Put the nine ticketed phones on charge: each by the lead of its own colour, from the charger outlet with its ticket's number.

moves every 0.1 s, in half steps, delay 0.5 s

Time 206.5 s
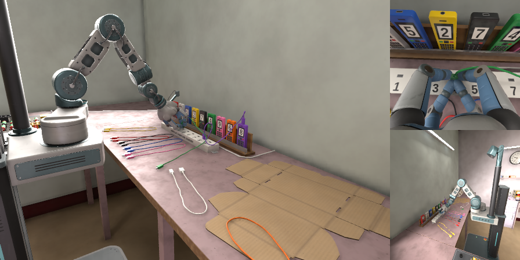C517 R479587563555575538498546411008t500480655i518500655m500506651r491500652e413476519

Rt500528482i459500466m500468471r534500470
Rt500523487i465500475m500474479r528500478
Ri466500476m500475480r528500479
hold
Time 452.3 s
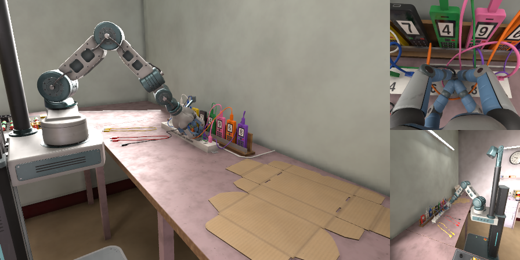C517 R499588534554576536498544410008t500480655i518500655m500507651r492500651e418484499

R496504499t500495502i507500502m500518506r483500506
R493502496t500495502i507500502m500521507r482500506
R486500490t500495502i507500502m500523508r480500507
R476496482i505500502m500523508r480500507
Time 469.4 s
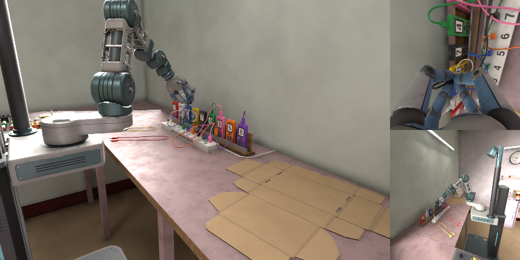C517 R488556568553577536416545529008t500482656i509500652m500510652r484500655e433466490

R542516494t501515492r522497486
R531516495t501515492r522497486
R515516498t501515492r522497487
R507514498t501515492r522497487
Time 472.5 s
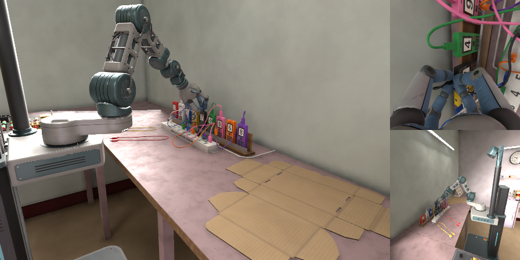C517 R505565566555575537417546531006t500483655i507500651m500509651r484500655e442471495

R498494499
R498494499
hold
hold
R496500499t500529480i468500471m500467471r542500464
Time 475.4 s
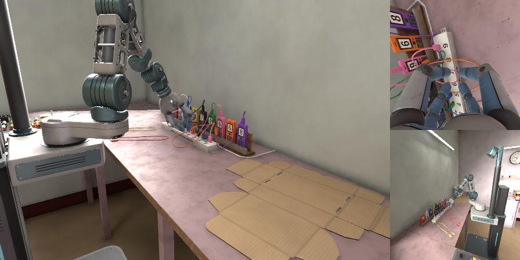C517 R485576520546587516419535546032t500474658i525500657m500525657r474500657e434464468

hold
R503504503
R505510504
R508520502
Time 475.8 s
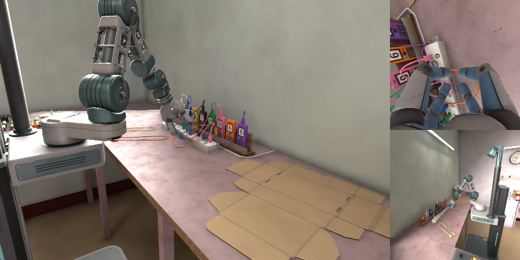C517 R486581516545588514419533549032t500474658i525500657m500525657r474500657e436467469

R508526502499500502500
R510530503
R511530503499500502500
R511530503499500504500
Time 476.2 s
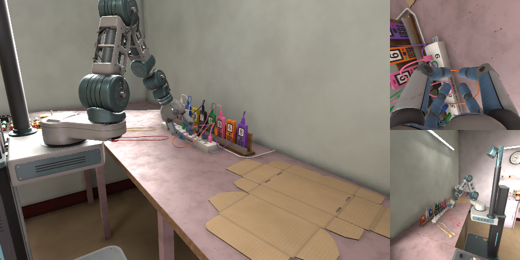C517 R486582516545588514419533549032t500474658i525500657m500525657r474500657e437467470

R511528503
R508522502
R504514501
hold
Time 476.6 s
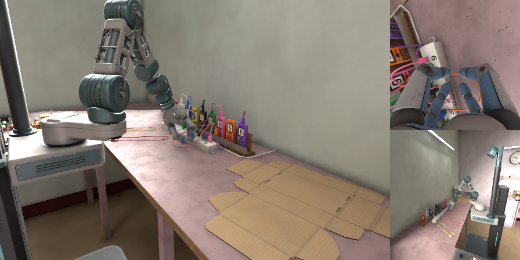C517 R488588516544589514419533548032t500474658i525500657m500525657r474500657e439469474

hold
hold
Rt500506500i496500500m500495500r505500500
R502500501
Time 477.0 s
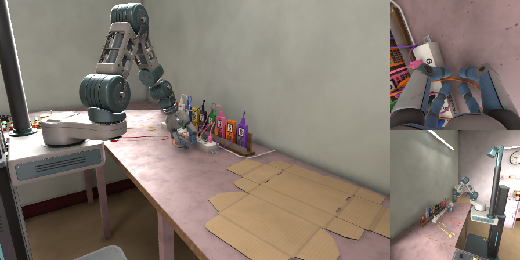C517 R490593517542590513418532548032t500474658i525500657m500525657r474500657e443472479

Rt500506500i496500500r505500500
Rt500506500i496500500m500495500r505500500
Rt500506500i496500500m500495500r505500500
Rt500506500i496500500m500495500r505500500
Rt500506500i496500500m500495500r505500500
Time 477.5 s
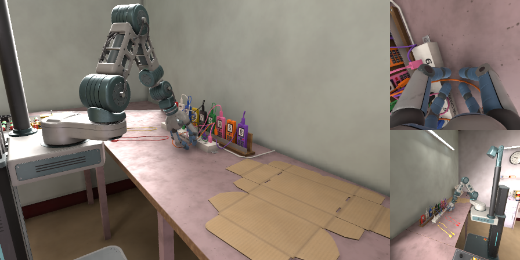C517 R490593517542590513418532548027t500477658i524500657m500524657r476500658e443473480

Rt500506500i496500500m500495500r505500500
Rt500506500i496500500m500495500r505500500
Rt500506499i495500500m500495500r505500500
Rt500507499i495500500m500495500r506500500
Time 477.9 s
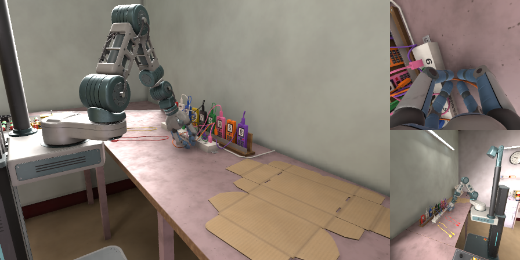C517 R490593517542590513418532548014t500484658i519500657m500518657r482500658e443473480

Rt500507499i495500500m500494500r507500499
Rt500507499i494500500m500494500r508500499
Ri493500499m500493499r509500498
Ri492500498m500491498r511500497
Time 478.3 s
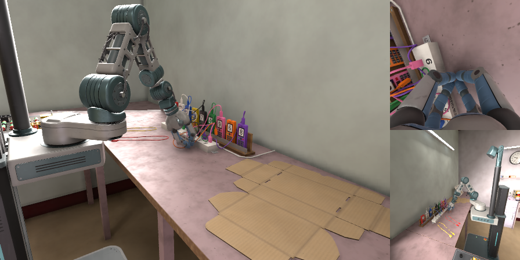C517 R490593517542590513418532548003t500490658i515500657m500513658r486500658e443473480

Ri490500498r511500497
Ri489500497
Ri489500497
Rt500510495i489500494m500488494r514500493
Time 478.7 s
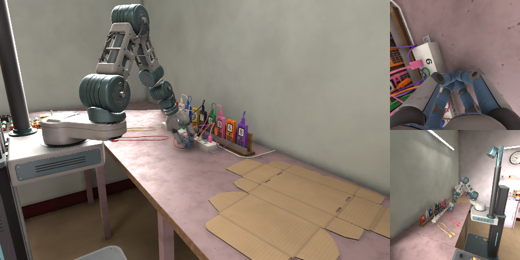C517 R490593517542590513418532548000t500492660i513500659m500510660r487500660e443473480

Ri488500494m500487494r515500493
hold
hold
R500502500
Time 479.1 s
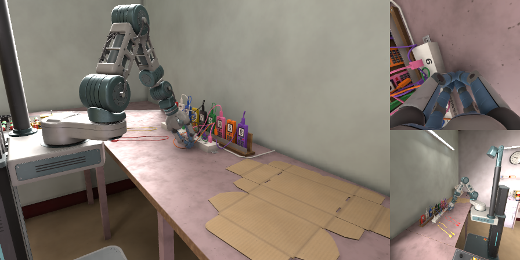C517 R490593517542590513418532548000t500491661i512500661m500510661r488500662e443473480

hold
R500502500
R500504500
hold
Ri489500494
hold
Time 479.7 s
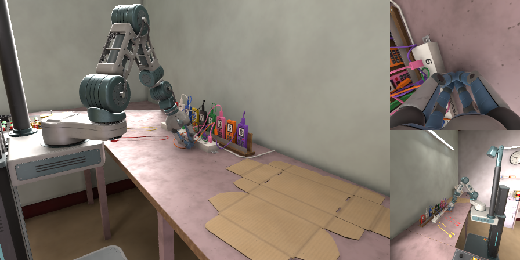C517 R490594517542590513418532548000t500492661i512500661m500509661r488500662e443473480

hold
hold
hold
R502496501499500502500
R504488501499500504500
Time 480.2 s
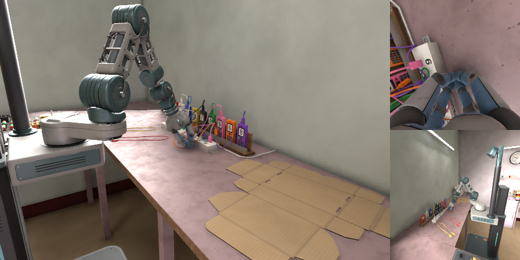C517 R490594517543590513418532548000t500492661i512500661m500509661r488500662e443473480

R508472502498500506500
R508460502498500506500
R510452503498500506500t500510495
R511450503498500508500
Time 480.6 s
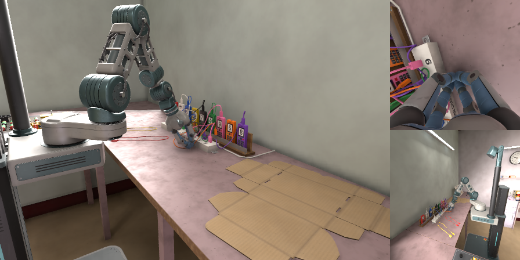C517 R490594517543590513418532548000t500492661i512500660m500509661r488500662e443473480

R511452503498500508500
R510456503498500508500t500503497i493500497m500496497r506500496
R508466502498500506500
R506478502499500504500t500503497
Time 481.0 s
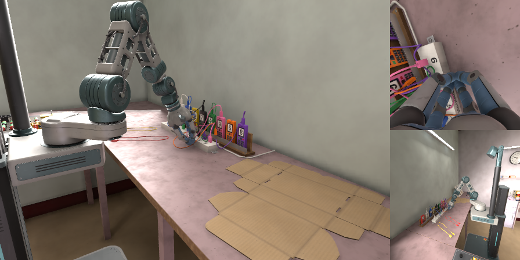C517 R491589517539591512417529548000t500492661i512500660m500509661r488500662e443470476

Ri493500497m500496497r507500496
hold
Rm500495497
R500500500i493500496r507500496
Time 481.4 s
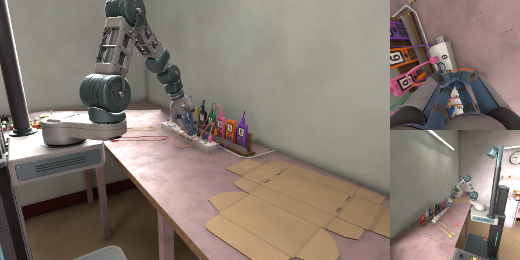C517 R493578518535593511416526547000t500492661i512500660m500509661r488500662e442467469

Rt500504497m500494497
hold
Rt500505497i491500496m500493496r509500496
Ri490500495m500492495r510500495
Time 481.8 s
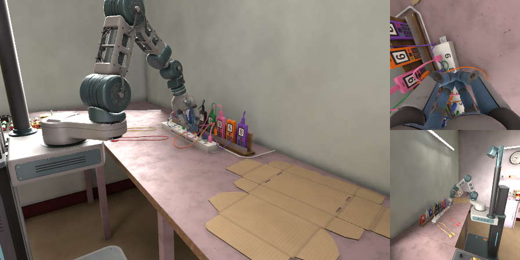C517 R494576518533594510415525547000t500491660i512500660m500510660r488500660e442466468

Rt500506497
Ri490500495m500492496r510500495
R498502499499500502500
R498506499499496504500t500505497
R496510499498490508500
R492516498497484511500m500492496
R489524497493480515500i491500495r509500495
R487530496492476519500
R486530498490474520500
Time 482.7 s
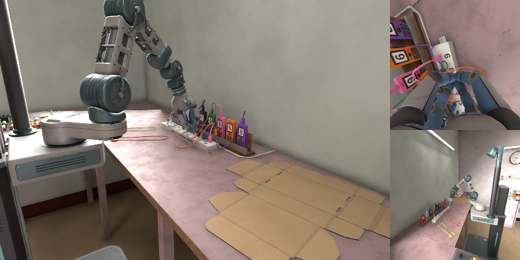C517 R494576518532594510415524547000t500491659i512500660m500510659r488500660e442467468

R487530496490474520500
R486530498488474517500i491500496
R488528498488476517500t500504498
R490524499490480514500r508500496
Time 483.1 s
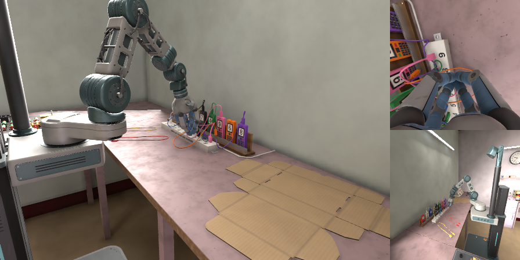C517 R491580518522597510408517535000t500491658i512500659m500510659r488500660e444468469

R494518500493486508500i492500496m500493496
R496510501496492505500
R498504499t500504497
hold
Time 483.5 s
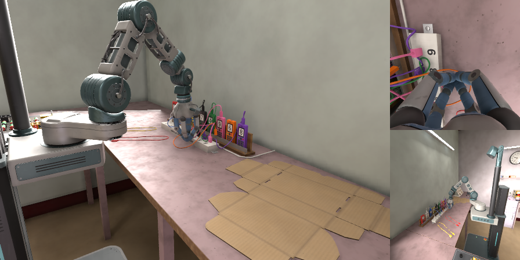C517 R488587517507600505401506516000t500491658i512500659m500509659r488500660e450471473

R500500500500500500500
Rt500504498
R500502500
R500508500t500503498r507500496
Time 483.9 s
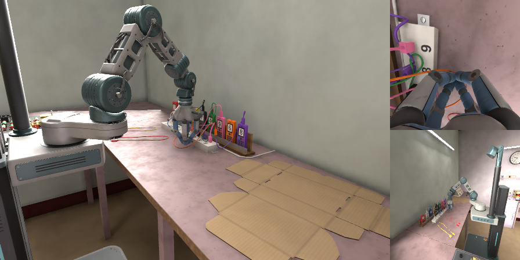C517 R487590517500600500400500506000t500491658i512500659m500510659r488500660e454474477

R501514498i493500496
R500518500
R499518498m500494496
R493516494e501510496
R485512487t500513495i484500491m500482491r519500491
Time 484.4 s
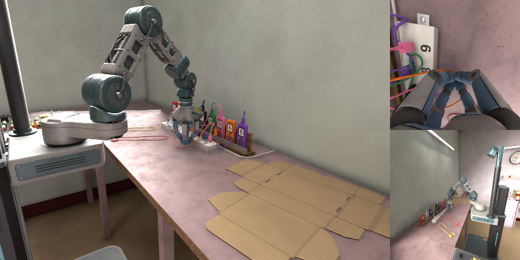C517 R487591517500600500400500506000t500491658i512500659m500509659r488500659e454474477

R475506480t500521490i473500483m500471483r530500482
R468506474t500526486i467500477m500465477r537500476
R464506468i467500477
R462506466t500525485i467500478m500465476r537500475
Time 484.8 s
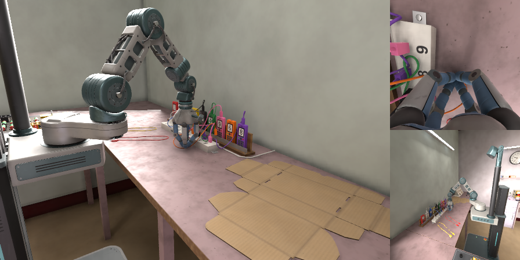C517 R486594516500600500400500506000t500490657i512500659m500510658r488500659e455476479

R462506466
R464506468i466500478
R467506471t500525484i466500477
R473506477r538500474
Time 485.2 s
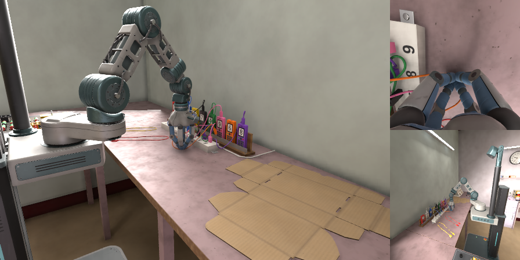C517 R482595513501600501400501506000t500492659i511500658m500508659r489500659e453475476

R484506485t500526484i465500476m500465475
hold
hold
hold
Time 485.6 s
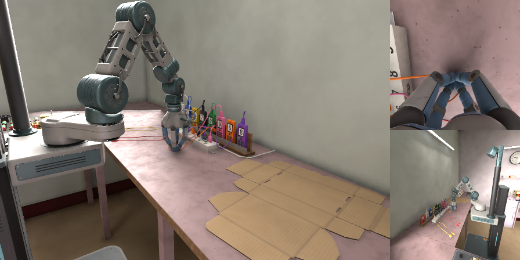C517 R475595507501600501400501506000t500492659i511500659m500507659r489500660e449472472

hold
hold
R488508492
R479508487
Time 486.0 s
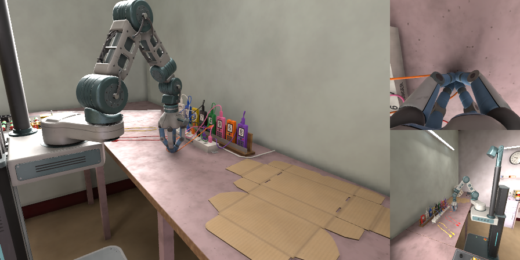C517 R473595505501600501400501507000t500493659i511500659m500507659r490500661e447471470

R470506483
R466506481
R463508483
R463506483
R464506481
